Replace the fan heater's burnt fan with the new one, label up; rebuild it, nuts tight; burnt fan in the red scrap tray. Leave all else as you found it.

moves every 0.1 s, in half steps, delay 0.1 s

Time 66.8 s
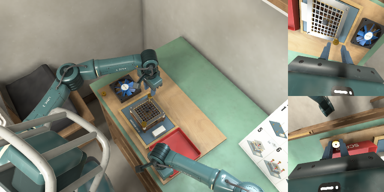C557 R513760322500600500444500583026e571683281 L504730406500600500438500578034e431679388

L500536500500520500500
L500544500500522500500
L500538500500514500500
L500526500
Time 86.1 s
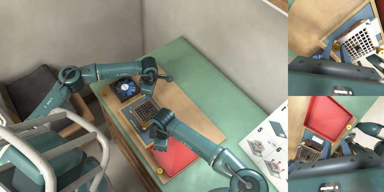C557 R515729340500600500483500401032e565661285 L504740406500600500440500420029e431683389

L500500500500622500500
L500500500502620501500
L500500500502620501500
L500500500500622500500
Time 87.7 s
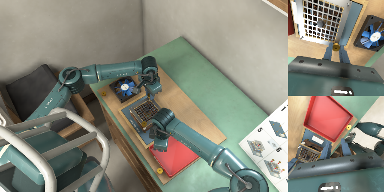C557 R515729340500600500483500401032e565661285 L504740406500600500429500571022e431684389

L500500500500388500500
L500500500498380499500
L500500500498380499500
L500500500498380499500
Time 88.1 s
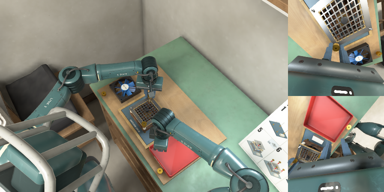C557 R515729340500600500483500401032e565661286 L504740406500600500400500494022e431683389

L500500500500378500500
L500500500500378500500
L500500500498378499500e500490500
L500500500498378499500
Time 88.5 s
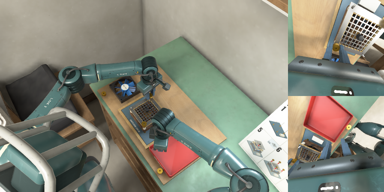C557 R515729340500600500483500401032e565661285 L504740406500600500443500418022e431682389

L500500500500378500500
L500500500500378500500
L500500500500380500500
L500500500498380499500
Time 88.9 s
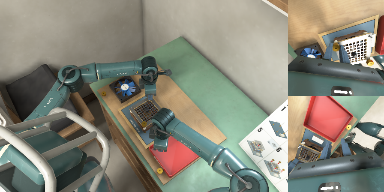C557 R515729340500600500483500401032e565661285 L504740406500600500539500408022e431681389

L500502500498378499500
L500502500498378499500
L500502500498378499500
L500502500497378501500
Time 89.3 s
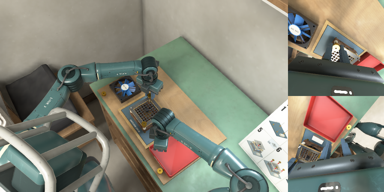C557 R515729340500600500483500401032e565661285 L504740406500600500593500463022e431681389

L500502500497378501500
L500502500498378499500
L500502500500378500500
L500502500500380500500
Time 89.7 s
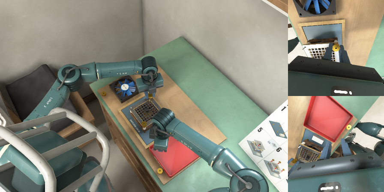C557 R515729340500600500483500401032e565661285 L504740406500600500581500559022e431680389

L500502500498382499500
L500502500498394499500
L500502500498416499510
L500502500500450500507
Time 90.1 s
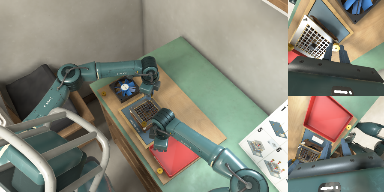C557 R515729340500600500483500401032e565661285 L504740406500600500524500597031e431679389

hold
hold
L500498500500506500500
L500498500500538500500
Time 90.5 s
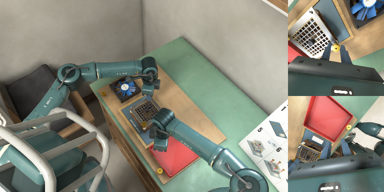C557 R515729340500600500483500401032e565661285 L504740406500600500522500598029e431679389

L500500500500572500500
L500500500500598500500
L500500500500614500500
L500500500502620501500
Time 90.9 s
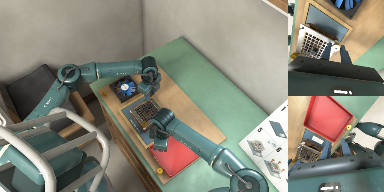C557 R515729340500600500483500401032e565661285 L504740406500600500578500563029e431680389

L500502500502622501500
L500500500500622500500
L500500500500622500500
L500500500502622501500
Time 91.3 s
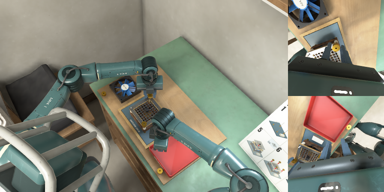C557 R515729340500600500483500401032e565661285 L504740406500600500595500468029e431681389

L500500500503622499500
L500500500500622500500
L500500500500620500500
L501500498500620500500
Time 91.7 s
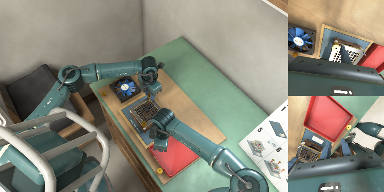C557 R515729340500600500483500401032e565661285 L504740406500600500534500406029e431682389

L500500500500622500500e498494499
L500500500500622500500
L502500501501622498500
L500500500501622498500
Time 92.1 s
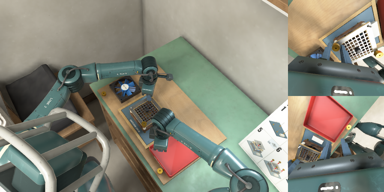C557 R515729340500600500483500401032e565661285 L504740406501600500447500415029e431682389

L500500500502620501500
L500500500502620501500
L500500500500620500500
L499500502500612500500
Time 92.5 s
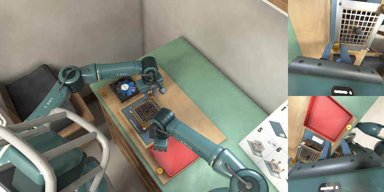C557 R515729340500600500483500401032e565661285 L504740405500600500403500477029e431683389

L500500500502596501489
L500500500502558501500
L501500498500522500500
hold
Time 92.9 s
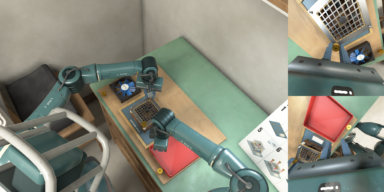C557 R515729340500600500483500401032e565661285 L504740406500600500403500523023e431683389

hold
hold
L500500500500462500500
L500500500498424499500
L500500500498398499500
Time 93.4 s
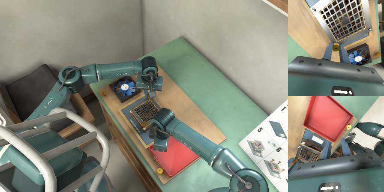C557 R515729340500600500483500401032e565661285 L504740406500600500400500496023e431683389

L501500498498386499500
L501500498500380500500
L501500498500380500500
L501500498498380499500
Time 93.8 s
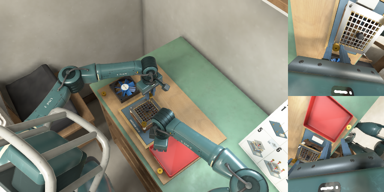C557 R515729340500600500483500401032e565661285 L504740406500600500447500415023e431683389

L501500498498378499500
L500500500498378499500
L500500500498378499500
L500500500498378499500e500490500
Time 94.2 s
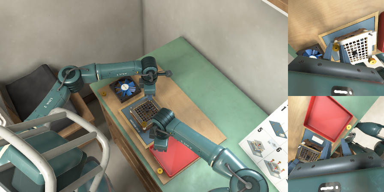C557 R515729340500600500483500401032e565661285 L504740406500600500534500406023e431682389

L500500500498378499500
L502500501500380500500
L500500500497380501500
L500500500498378499500
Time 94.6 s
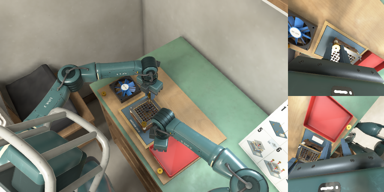C557 R515729340500600500483500401032e565661285 L504740405500600500590500457023e431681389

L500500500500378500500
L500500500500378500500
L500500500498378499500
L500500500498378499500
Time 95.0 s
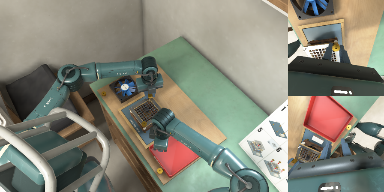C557 R515729340500600500483500401032e565661285 L504740406500600500584500554023e431680389

L500500500500380500500
L500500500499388502500
L500498500498404499500
L500498500500442500500
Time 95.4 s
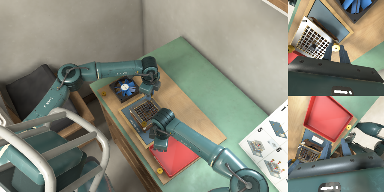C557 R515729340500600500483500401032e565661285 L504740406500600500524500597023e431679388

L500496500
L500494500
hold
hold
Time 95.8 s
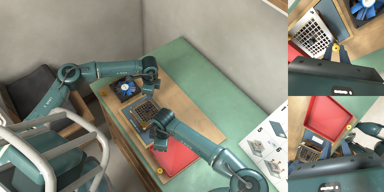C557 R515729340500600500483500401032e565661285 L504739406500600500521500598023e432678388

L500498500
hold
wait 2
R492500514 L500482500
R480502533498502499500 L497466501498504499500
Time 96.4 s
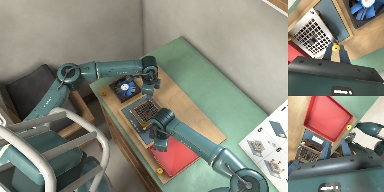C557 R514729341500600500483500401032e565661287 L504738405500600500521500598023e431678388

R463504562498504499500 L484458504498520499500
R449504586500504500500 L465464505500542500500
R443504596500504500500 L442478507500572500500
R443504592500504500500 L425494509500594500500
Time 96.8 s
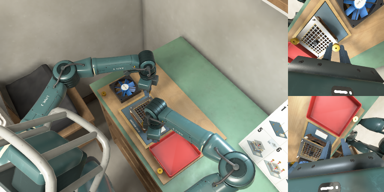C557 R505730357500600499481499402032e555661304 L497730406500600500550500587023e424674391

R455502571502504501500 L418502512500604500500e415496521
R472502546 L417504511502608501500
R489500522 L418502509502608501500
L418502509502608501500
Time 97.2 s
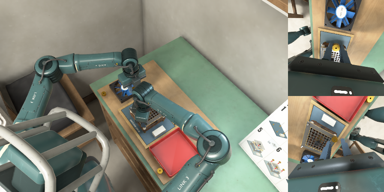C557 R498730368500600499479499402032e547662313 L481731408501600500594499535023e405674395

R499500502 L417502511499608502500
L417504511499608502500
L417510511500606500500
L422520509502600501500
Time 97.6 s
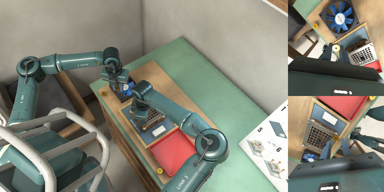C557 R498730368500600500479500402032e547662313 L463732410500600500591499458023e388677395

L439546508502578501500
L461572507500554500500
L482588503500528500500e487530499
L496588500500510500500e497528501
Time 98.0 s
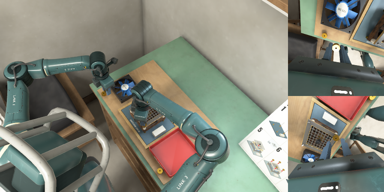C557 R498730368500600500479500402032e547662313 L452746412500600500557500418023e380683394

L500578500e505528503
L500562500e506524501
L500538500
L500520500
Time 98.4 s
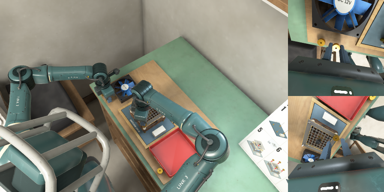C557 R498730368500600500479500402032e547662313 L452758412500600500556500417023e381688394

L500508500
hold
hold
L500500500
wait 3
R500510500500510500500 L500500500500500500510
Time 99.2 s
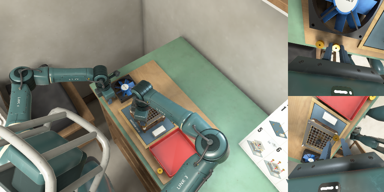C557 R498730368500600500479500402032e547662313 L452760412500600500557500418023e381689394

R500522500500520500500 L500500500500500500508
R500536500500524500500
R500542500500526500500
R501538498500518500500
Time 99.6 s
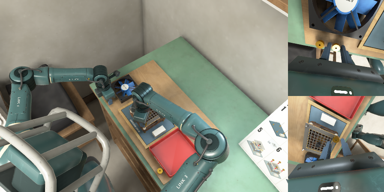C557 R498736368500600500465500406032e547665314 L452760412500600500557500418031e381689394

R500526500
R500512500
hold
hold
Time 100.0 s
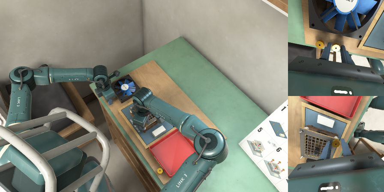C557 R498740368500600500460500408032e547666315 L452760412500600500557500418031e381689394

R502500501501500498482
hold
R500500500
hold
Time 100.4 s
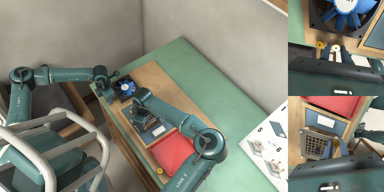C557 R498740368500600500460500408022e547666315 L452760412500600500557500418031e381689394

hold
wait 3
R500500500500466500500 L500484500
R500500500500430500500 L502464501503500499500
R500500500499402502500 L515436509507500492500
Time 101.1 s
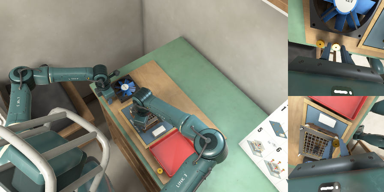C557 R498740368500600500493500400022e548667315 L452755412501600501557500418031e380687394

R500500500499388502500 L531418518512502484500
R500500500500380500500 L549416527519504472500
R500500500500378500500 L563428535524504463500
R501500498500380500500 L568434538524506461500
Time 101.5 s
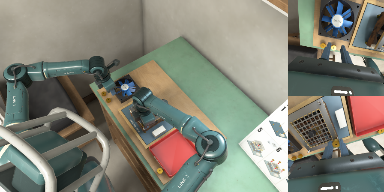C557 R498740368500600500564500423022e549671315 L462740418519597513555500416031e378683394

R501500498500380500500e503508499 L565436536524506461500
R501500498500378500500 L550448530520504467500
R501500498500378500500 L534464521513502478500
R501500498500378500490 L517482510
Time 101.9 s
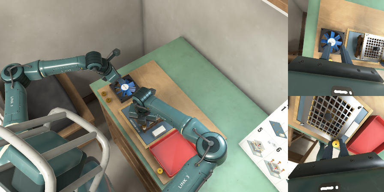C557 R498740368500600500599500514022e549673315 L473728424542587526552500415031e377683393

R501500498500378500500
R503500499500380500500
R503500499500380500500e504504498
R504500498500378500500
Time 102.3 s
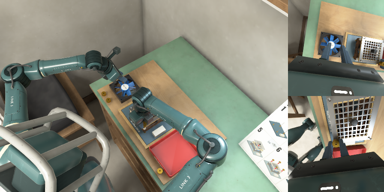C557 R498740368500600500561500580021e550676315 L473728424542587526552500415031e377683393

R504500498500378500500
R503500499500378500500
R503500499500380500500
R503500499500380500500
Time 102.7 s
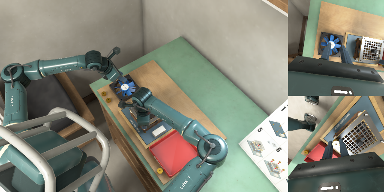C557 R498740368500600500465500594021e550678315 L473728424542587526552500415031e377682393

R503502499500378500500e500502500
R503502499500378500500
R503502499500380500500
R503502499500380500500
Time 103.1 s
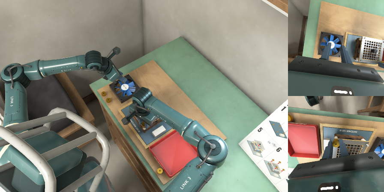C557 R498740368500600500405500531021e551679315 L473728424542587526552500415031e377683393

R503502499499380502500
R503502499499394502500
R503502499500416500510
R503502499500452500508
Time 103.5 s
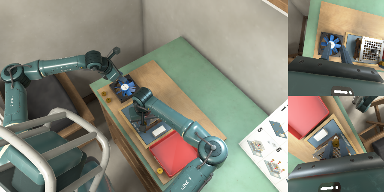C557 R498740368500600500406500467027e551681315 L473728424542587526552500415031e377683393

R500500500500482500500
hold
R499500502500506500500
R500500500500534500500
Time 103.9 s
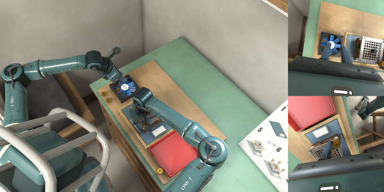C557 R498740368500600500408500460029e551681315 L473728424542587526552500415031e377683393

R500500500500566500500e501492498
R500500500500594500500
R500500500500612500500
R500500500500620500500
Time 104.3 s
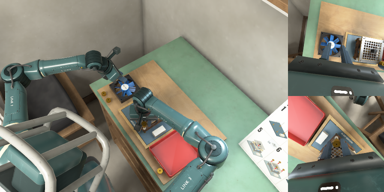C557 R498740368500600500403500523029e551680315 L473728424542587526552500415031e377682393

R500500500500622500500
R500500500498622499500e497488501
R500500500498622499500
R499498502501622498500
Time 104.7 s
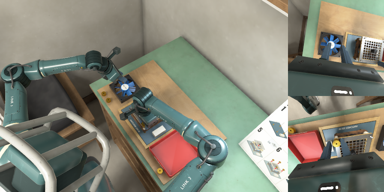C557 R498740368500600500468501595029e550678315 L473728424542587526552500415031e377683393

R500500500501622498500
R498500499500622500500
R500500500500620500500
R500500500500620500500e498486499
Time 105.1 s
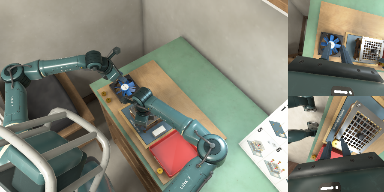C557 R498740368500600499554500584029e550677315 L473728424542587526552500415031e377683393

R500500500501622498500
R500500500501622498500
R500500500500620500500
R500498500500622500500
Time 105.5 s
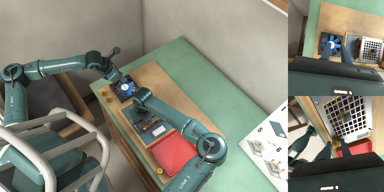C557 R498740368500600500598500521029e550674315 L473728424542587526552500415031e377683393

R500500500500622500500
R500500500501620498500e496482500
R500500500501620498500
R497500501500622500500
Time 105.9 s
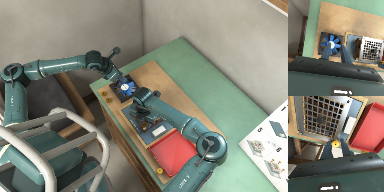C557 R498740368501600500578500437029e549671315 L473728424542587526552500415031e377683393

R498500499500622500500
R502500501500622500500
R500500500500618500500
R500500500500604500500e493482500
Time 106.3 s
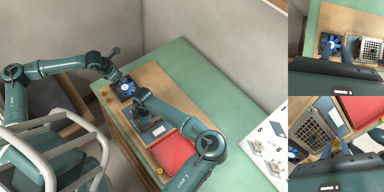C557 R498740368500600500500500400029e548669315 L473728424542587526552500415031e377683393

R500500500500584500489
R500498500500550500500
hold
hold
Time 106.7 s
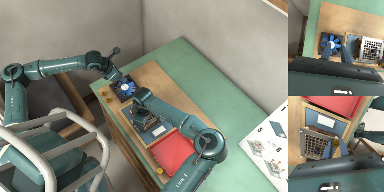C557 R498740368500600500460500408022e547666315 L473728424542587526552500415031e377683393

hold
R500500500500500500495
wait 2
R500500500500466500500
R500500500500430500500
R500500500500404500500
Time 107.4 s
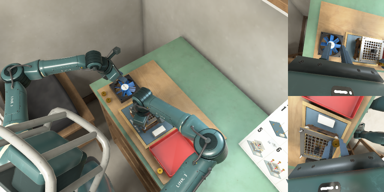C557 R498740368500600500484500401022e548667315 L473728424542587526552500415031e377683393

R500500500500388500500
R500500500500380500500
R500500500499378502500
R501500498499378502500
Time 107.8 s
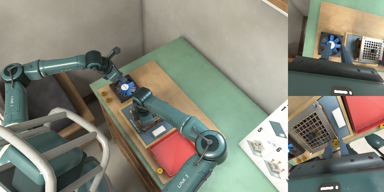C557 R498740368500600500564500423022e549671315 L473728424542587526552500415031e377683393

R501500498500380500500e503508499
R501500498500378500500
R501500498500378500500
R501500498500378500500
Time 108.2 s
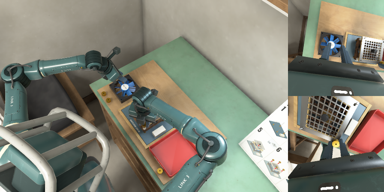C557 R498740368500600500600500503022e549674315 L473728424542587526552500415031e377683393

R503500499500380500500
R503500499500380500500e503506499
R503500499500378500500
R503500499499378502500
